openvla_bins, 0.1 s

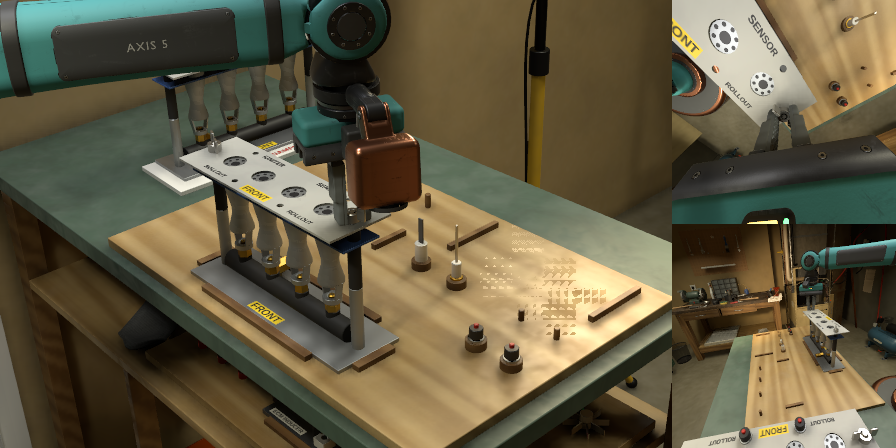R 18 -15 1169, 5 88 48, 95 -19 24, 16. Camera 1608, -5 -87 -48

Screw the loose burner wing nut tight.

128 128 128 126 92 108 107
